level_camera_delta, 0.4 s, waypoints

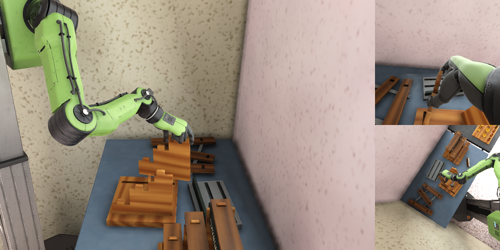R -3 574 1051, 17 92 35, 96 -7 -28, 50, tips 14 2 125, 15 89 125, 6 45 63, -10 43 55. Base. Camera 800, 2 44 90, 100 -4 0

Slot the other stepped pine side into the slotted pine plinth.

R449520518503471503485t501525499i502473498m500500500r500500500 B500500500
